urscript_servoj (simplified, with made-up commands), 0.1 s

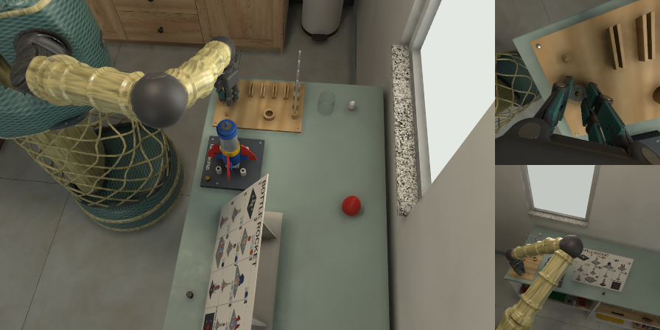R joints 122 40 41 126 -84 -56 34, 582 -170 26, 0 -1 -100, 63 -78 0, 26. Torso joints 594. Base. Camera 576 -1101 1236, 2 47 -88, 99 -16 -6
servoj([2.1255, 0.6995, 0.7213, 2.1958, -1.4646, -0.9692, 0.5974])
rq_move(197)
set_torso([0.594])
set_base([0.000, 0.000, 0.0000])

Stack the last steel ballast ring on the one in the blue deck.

servoj([2.1323, 0.7010, 0.7222, 2.1974, -1.4582, -0.9728, 0.5941])
rq_move(205)
set_base([0.000, 0.000, 0.0002])
